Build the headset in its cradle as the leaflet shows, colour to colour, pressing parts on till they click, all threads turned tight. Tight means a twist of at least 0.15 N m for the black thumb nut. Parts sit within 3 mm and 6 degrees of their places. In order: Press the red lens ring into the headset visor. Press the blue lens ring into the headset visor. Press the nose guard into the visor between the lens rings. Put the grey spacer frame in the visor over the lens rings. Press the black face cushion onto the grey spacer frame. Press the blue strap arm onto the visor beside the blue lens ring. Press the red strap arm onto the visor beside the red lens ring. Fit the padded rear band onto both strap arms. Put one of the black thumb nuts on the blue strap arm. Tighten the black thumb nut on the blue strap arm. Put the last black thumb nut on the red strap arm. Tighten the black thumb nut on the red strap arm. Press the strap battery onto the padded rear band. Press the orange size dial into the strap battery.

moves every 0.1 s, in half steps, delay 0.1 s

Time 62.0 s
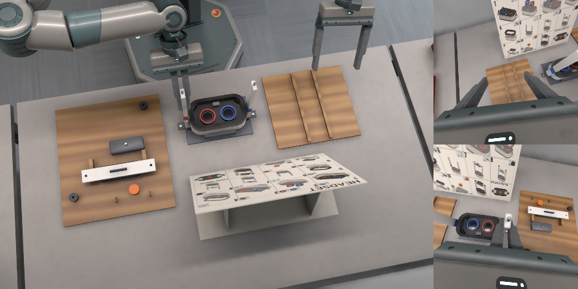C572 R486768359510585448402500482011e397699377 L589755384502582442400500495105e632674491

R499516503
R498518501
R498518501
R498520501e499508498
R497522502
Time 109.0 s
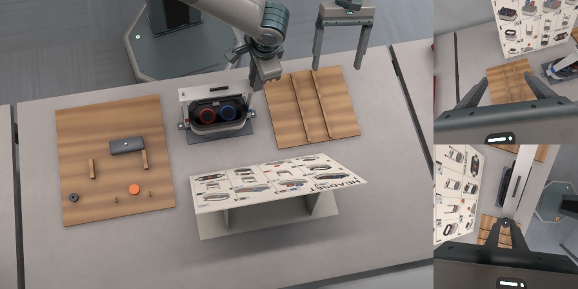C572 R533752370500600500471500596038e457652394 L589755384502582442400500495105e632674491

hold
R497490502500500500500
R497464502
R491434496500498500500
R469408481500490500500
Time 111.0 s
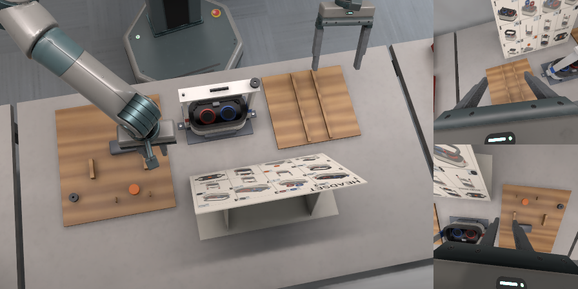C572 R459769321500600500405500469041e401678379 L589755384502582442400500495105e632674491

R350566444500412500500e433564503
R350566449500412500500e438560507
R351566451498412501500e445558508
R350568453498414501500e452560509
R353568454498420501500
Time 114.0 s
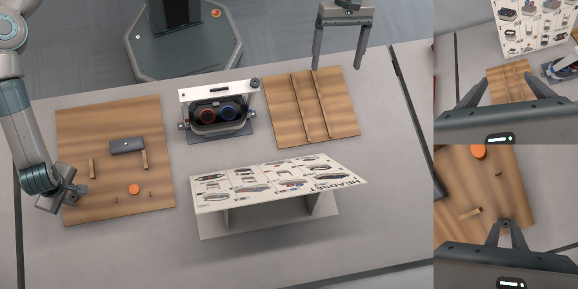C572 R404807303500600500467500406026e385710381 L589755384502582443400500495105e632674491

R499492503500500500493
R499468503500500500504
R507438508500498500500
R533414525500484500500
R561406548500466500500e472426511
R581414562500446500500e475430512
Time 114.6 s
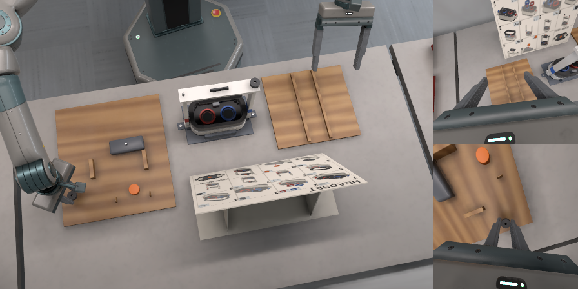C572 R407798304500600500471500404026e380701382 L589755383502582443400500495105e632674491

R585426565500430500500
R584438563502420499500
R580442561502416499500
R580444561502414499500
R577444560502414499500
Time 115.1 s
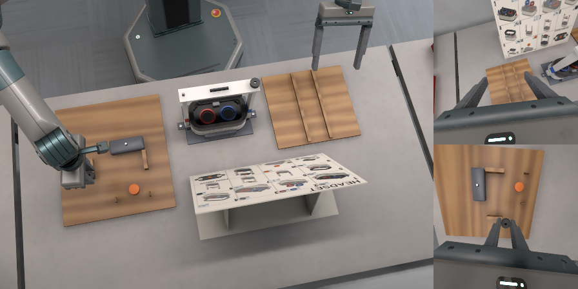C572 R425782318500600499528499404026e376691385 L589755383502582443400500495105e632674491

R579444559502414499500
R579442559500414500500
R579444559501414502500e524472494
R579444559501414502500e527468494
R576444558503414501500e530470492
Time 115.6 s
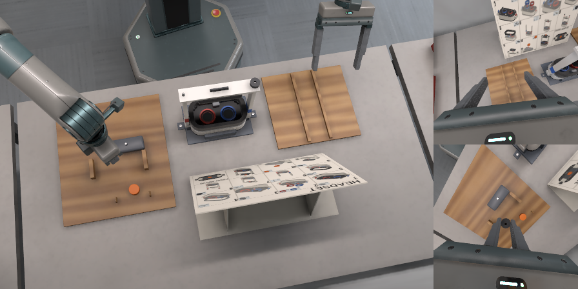C572 R441771329500600499578500438026e378685385 L589755384502582443400500495105e632674491

R576446558502414499500e530474492
R576444558502414499500e535472492
R579446559500414500500
R576444558500414500500
R577446560500414500500
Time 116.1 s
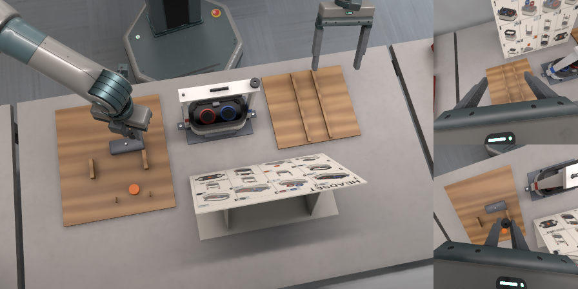C572 R456761340500600500599500488026e384679384 L589755384502582443400500495105e632674491

R577446560502414499500
R579446559502414499500
R582446560500416500500e556474489
R584446563500420500500e563472490
R584452563500434500500e564472492
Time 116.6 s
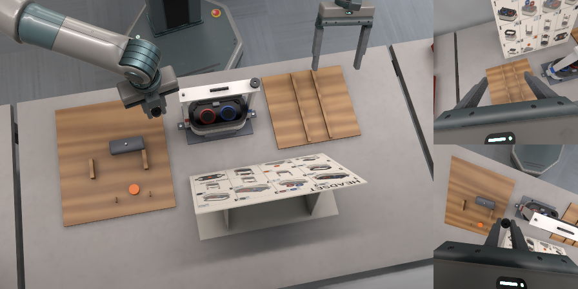C572 R472750352500600500588500548026e394674382 L589755384503582443400500495105e632674491

R577462560500452500500
R560482546500472500500
R541502532
R520510519
R508508509
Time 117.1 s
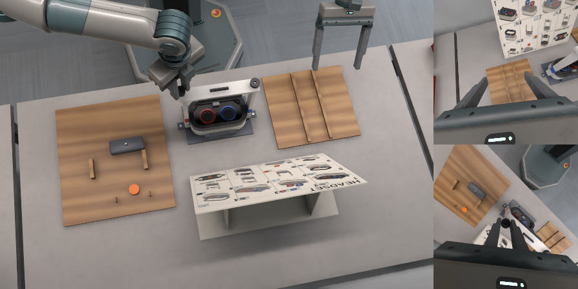C572 R486746361500600500572501570026e403672381 L589755384502582442400500495105e632674491

hold
hold
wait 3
R496500500
hold
hold
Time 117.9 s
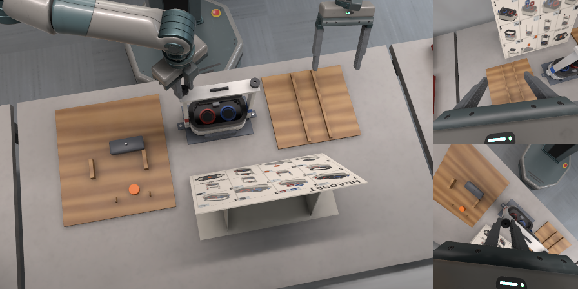C572 R486747362500600500572500570026e403672381 L589755384502582442400500495105e632674491

hold
hold
R497502502
R496506500
R496508500
R497508502
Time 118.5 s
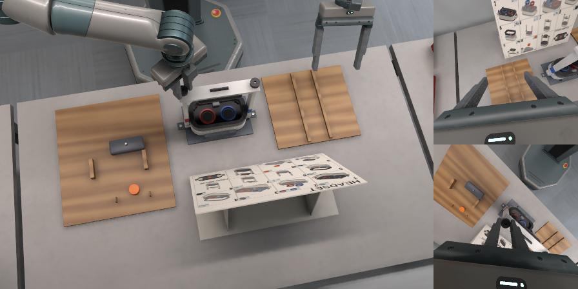C572 R486748362500600500572500570026e403672380 L589755384502582442400500495105e632674491

R498508501
R498510501
R498512501
R498512501500508500500
R499510503500546500500
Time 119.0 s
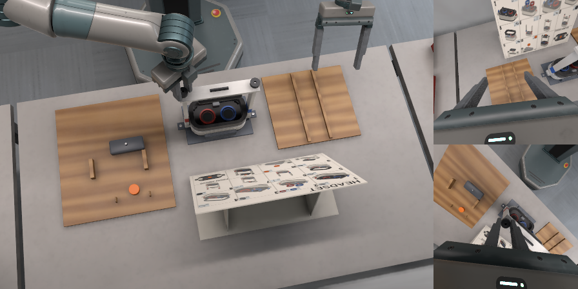C572 R486750362500600500572500569026e403674380 L589755384502582442400500495105e632674491

R499506503500590500500e510488501
R499504503500626500500
R498504501500642500500
R498504501500650500500e510476506
R498504501500652500500
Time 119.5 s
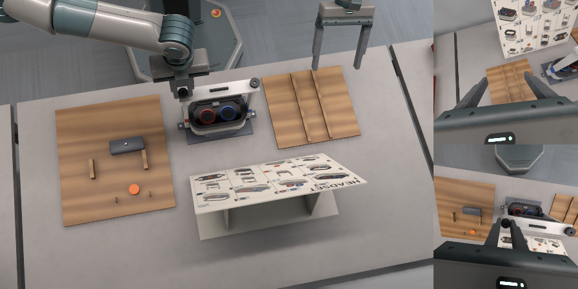C572 R486751362500600500599500486026e404670381 L589755384502582442400500495105e632674491

R499504503500654500500
R499504503499656498500e511474508
R498504501499656498500
R498504501499656498500e515468510
R498504501500656500500
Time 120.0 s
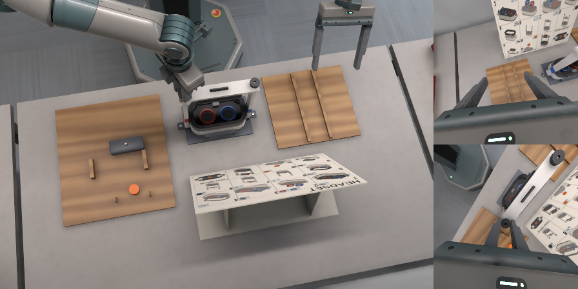C572 R486751362500600500543500410026e405664383 L589755384502582442400500495105e632674491

R498504501500658500500
R498504501500658500500e520466512
R498504501499656498500
R498504501499656498500
R498504501500656500500e525462516
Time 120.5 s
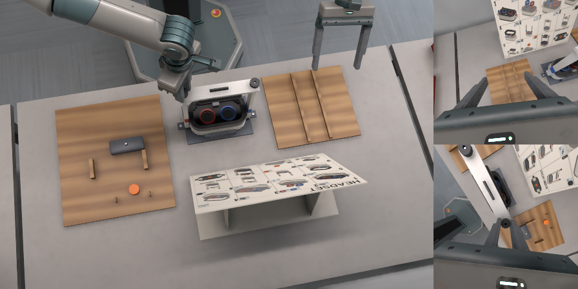C572 R486751362500600500439500421026e408656386 L589755384502582442400500495105e632674491

R498504501500656500500
R497504502500656500500
R497504504500658500500
R497504504500658500500e538456522
R497504502500656500500
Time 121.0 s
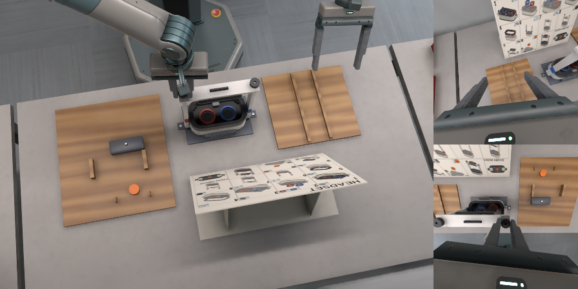C572 R486751362500600500402500519026e413647390 L589755384502582442400500495105e632674491

R497504502500656500500
R497504504500654500500
R497504504500652500500
R497504502500618500500
R498504501500572500500
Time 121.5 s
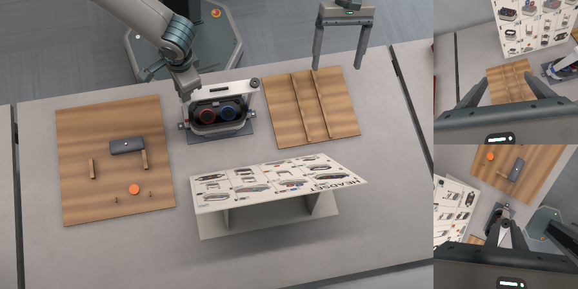C572 R486751362500600500472500596026e422638396 L589755384502582442400500495105e632674491

hold
hold
hold
hold
R497502504500450500510e455554461
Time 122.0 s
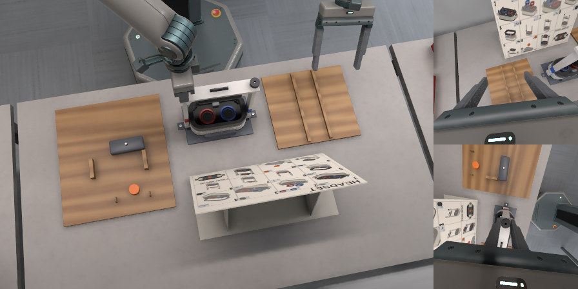C572 R486751362500600500479500598026e423637397 L589755384502582442400500495105e632674491

R500500504500400500508e415608431
R498500501500362500500e399644419
R493496495499350498500
R493496495499346498500
R497494499500344500500
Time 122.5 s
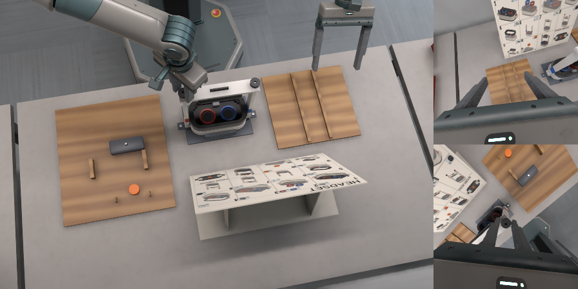C572 R486751362500600500408500538034e408657385 L589755383502582443400500495105e632674491

R499496503500344500500
R499498503500348500500
R498500501500348500500
R498500501500350500500e493534488
R498498501500350500500
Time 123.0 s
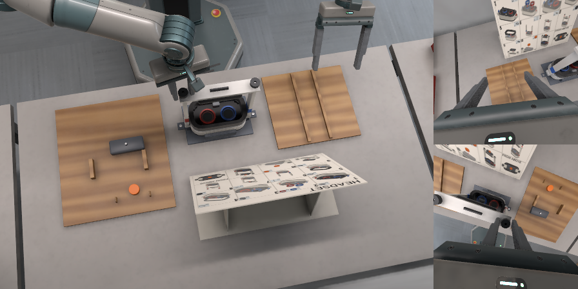C572 R486751362500600500423500436034e405666382 L589755384502582443400500495105e632674491

R498498501500350500500
R499500503500350500500e497532490
R499500503500350500500
R498498501500350500500
R497498502500350500500e496526493
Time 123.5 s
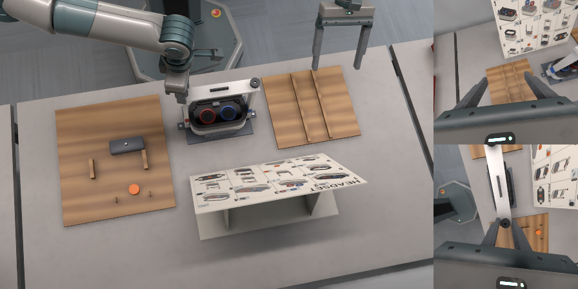C572 R486751362500600500508500400034e403672381 L589755384502582443400500495105e632674491

R497498502500350500500
R497500504500350500500
R499500503500350500500e503522494
R498498501500350500500
R498498501500350500500
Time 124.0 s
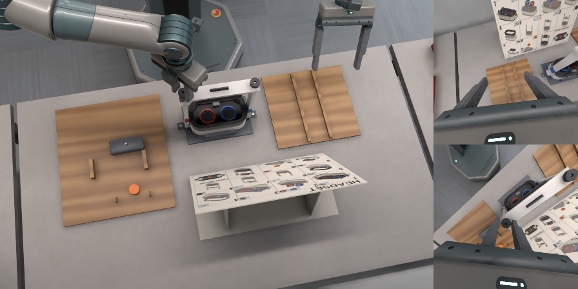C572 R486751362500600500595500468034e402676380 L589755384502582442400500495105e632674491

R498498501500348500500
R498498501501348502500e508522493
R498500501500350500500
R498498501498360501485
R497500504498402501500
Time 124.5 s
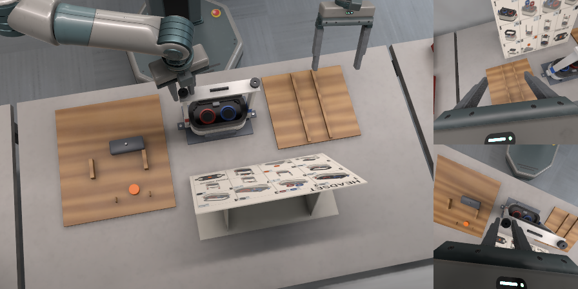C572 R486751362500600500581500559025e402681378 L589755384502582442400500495105e632674491

R497498504498446501500
R497500502500480500500
R497500502500506500500
R497500502500552500500e505490502
R498500501500598500500
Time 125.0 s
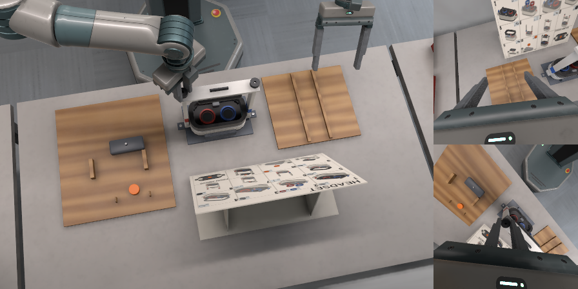C572 R486751362500600500571500570025e402681378 L589755384502582443400500495105e632674491

R498500501500630500500
R498500501500644500500e508482502
R498500501500648500500
R498500501500650500500
R499500503500650500500e506482503
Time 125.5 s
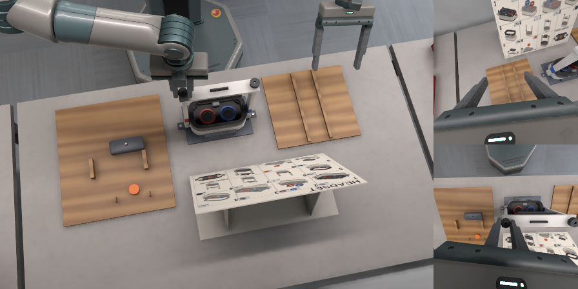C572 R486751362500600500595500470025e402677379 L589755384502582442400500495105e632674491

R499500503500650500500
R499500503499650498500
R499500503499650498500e507478505
R498500501500650500500
R498500501500650500500
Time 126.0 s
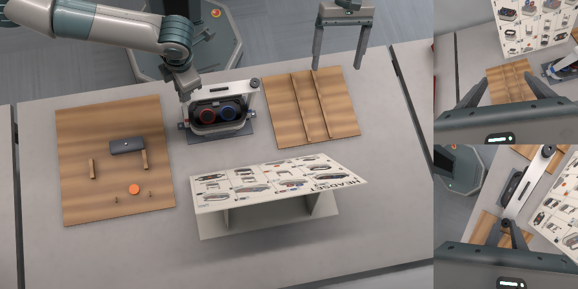C572 R486751362500600500531500405025e403673380 L589755384502582443400500495105e632674491

R498500501500650500500
R498500501500652500500e510474506
R498500501500652500500
R498500501500650500500
R498500501498650501500
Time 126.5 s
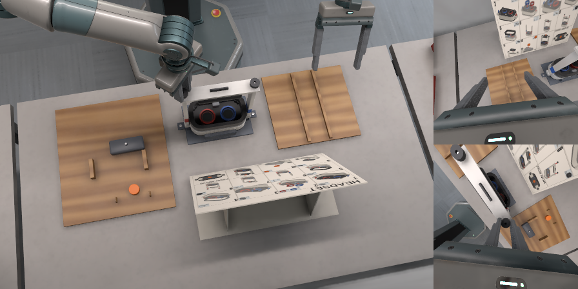C572 R486751362500600500431500427025e404667382 L589755384502582442400500495105e632674491

R498500501498650501500e515470510
R498500501500650500500
R498500501500650500500
R498500501500652500500e518466511
R498500501500654500500
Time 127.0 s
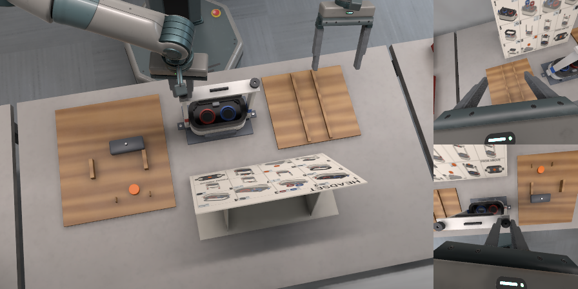C572 R486751362500600500403500525025e406661384 L589755384502582442400500495105e632674491

R498500501500656500500
R498500501500658500500
R498500501500646500500e525464516
R498500501500604500500
hold
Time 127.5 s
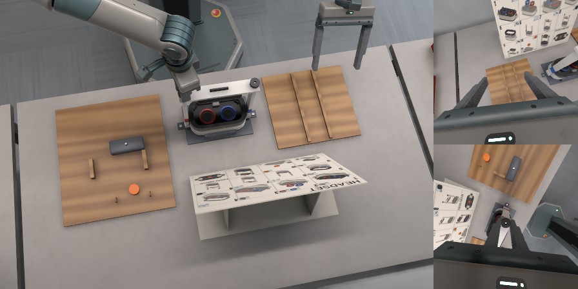C572 R486751362500600500471500596025e410653387 L589755384502582443400500495105e632674491

hold
hold
hold
R497498502500492500510
R497500502500450500509
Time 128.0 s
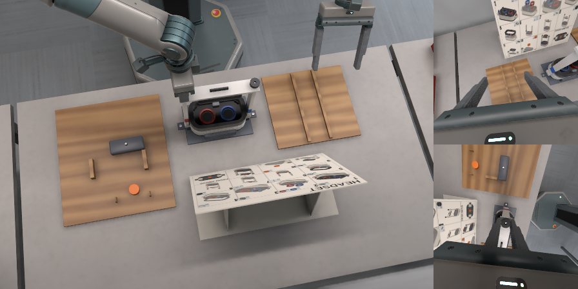C572 R486751362500600500478500598035e410652388 L589755384502582442400500495105e632674491

R498498501500402500500
R498498501500366500500
R498498501500350500500
R498498501500346500500e486540483
R498498501500346500500
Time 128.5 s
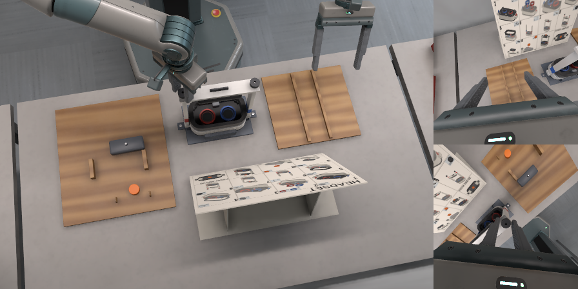C572 R486751362500600500413500549034e407659385 L589755384502582442400500495105e632674491

R498498501500348500500
R498500501499350498500e490536487
R497500502500350500500
R497498502500350500500
R497498504500350500500
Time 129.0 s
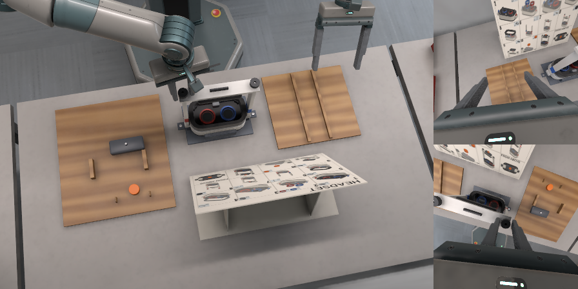C572 R486751362500600500422500438034e405666382 L589755384502582442400500495105e632674491

R499498503500350500500e497530490
R499498503500350500500
R498498501500350500500
R498498501500350500500e498528492
R498500501502350499500
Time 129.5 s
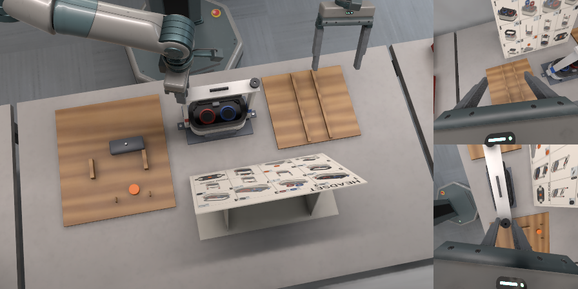C572 R486751362500600500506500400034e403672380 L589755384502582442400500495105e632674491

R498498501500350500500
R498498501500350500500e501524493
R498498501500350500500
R498500501500350500500
R499500503500350500500e503524494
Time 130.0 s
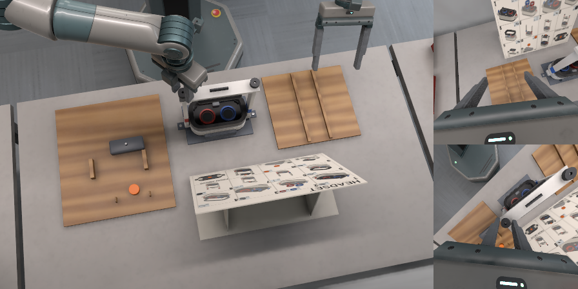C572 R486751362500600500594500466034e402677379 L589755384502582442400500495105e632674491

R497498502500350500500
R497498504500348500500
R497498504500348500500e504518495
R498498501498356501485
R498500501498398501500
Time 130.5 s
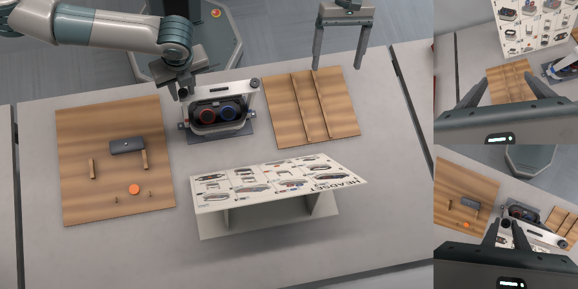C572 R486751362500600500576500565025e402681379 L589755384502582442400500495105e632674491

R498500501500444500500
R498500501500478500500
R498500501500500500500
R498500501500546500500
R499500503500594500500
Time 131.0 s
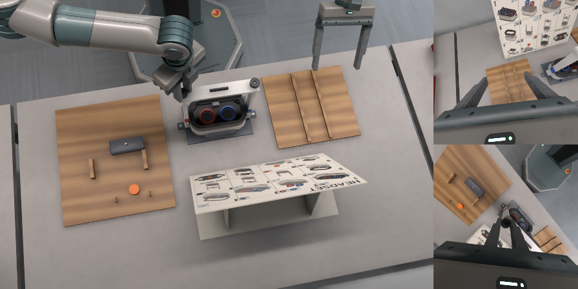C572 R486751362500600500570500572025e402681378 L589755384502582442400500495105e632674491

R498500501500628500500e504484503
R498500501500644500500
R498500501500648500500
R499500503500650500500e506482503
R499500503500650500500
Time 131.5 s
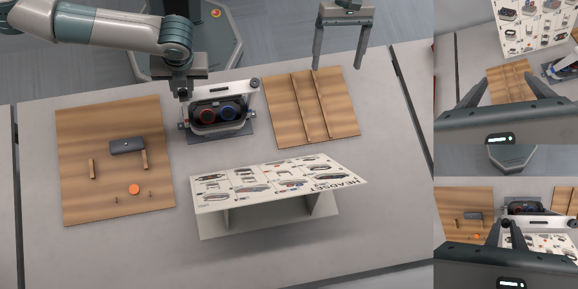C572 R486751362500600500596500472025e402678379 L589755384502582443400500495105e632674491

R498500501500650500500
R498500501500650500500e505480504
R498500501499650498500
R498500501500650500500
R498500501500650500500e507478505
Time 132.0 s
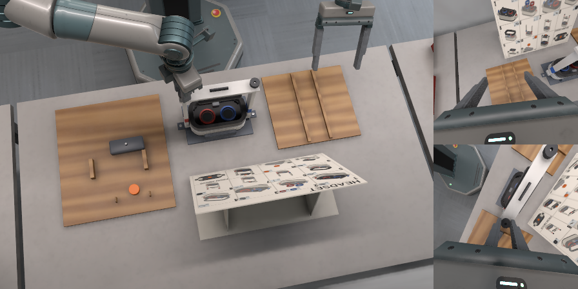C572 R486751362500600500523500403025e403673380 L589755384502582442400500495105e632674491

R498500501500652500500
R498500501500652500500
R499500503500650500500e508476507
R499500503500650500500
R498500501500650500500
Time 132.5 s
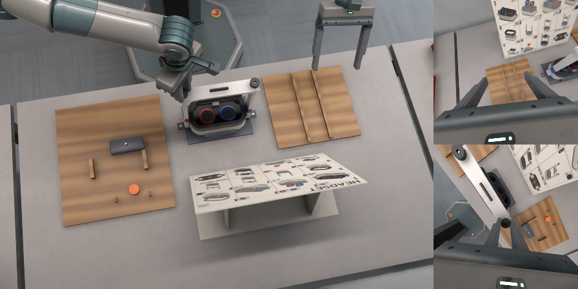C572 R486751362500600500425500433025e404668382 L589755384502582443400500495105e632674491

R498500501500650500500e514470508
R498500501500650500500
R498500501500650500500
R498500501500652500500
R498500501500654500500e519466513
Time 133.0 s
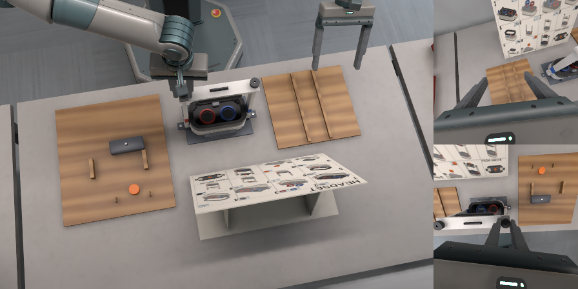C572 R486751362500600500406500533025e406662384 L589755384502582442400500495105e632674491

R498500501500656500500
R498500501498656501500
R498500501500650500500
R498500501500608500500
R498500501500560500500
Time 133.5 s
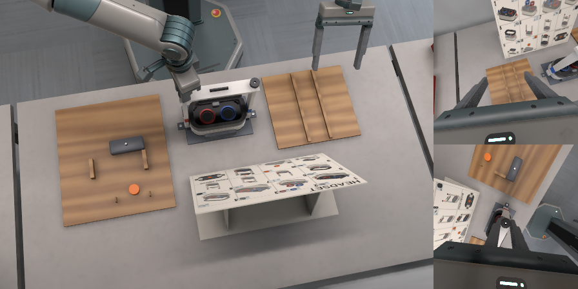C572 R486751362500600500470500595025e409654387 L589755384502582442400500495105e632674491

hold
hold
hold
hold
R498500501500450500510
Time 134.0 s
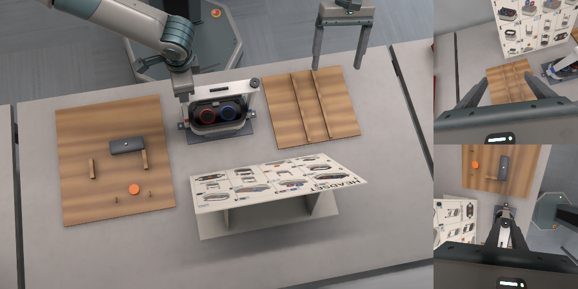C572 R486751362500600500479500598025e410653387 L589755384502582442400500495105e632674491

R498500501500400500509
R498500501500362500500e488538484
R497498502500348500500
R497496504500346500500
R497496504500346500500
